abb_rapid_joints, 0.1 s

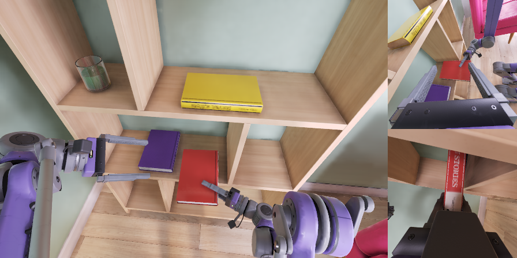R joints 5 42 160 95 71 -20, 454 -1 578, 42 91 -2, 7 -5 -100, 32. L joints 35 -19 87 67 91 54, 360 168 878, 39 -77 -51, -91 -25 -33, 80. Torso joints 21. Head 6 46. Camera 89 8 1291, 69 7 -72, 10 -99 0
T_ROB_R: MoveAbsJ [5.2,42.0,160.1,95.3,70.9,-19.7], vmax, fine, tool0;
T_ROB_R: g_MoveTo 32.0;
T_ROB_L: MoveAbsJ [35.1,-19.3,87.1,66.7,91.4,53.6], vmax, fine, tool0;
T_ROB_L: g_MoveTo 80.0;
Set_torso [20.9];
Set_head [5.8,46.3];

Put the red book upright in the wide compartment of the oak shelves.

T_ROB_R: MoveAbsJ [6.0,33.6,161.7,96.5,70.9,-28.2], vmax, fine, tool0;
T_ROB_R: g_MoveTo 0.4;
T_ROB_L: MoveAbsJ [35.1,-19.4,87.1,66.7,91.5,53.5], vmax, fine, tool0;
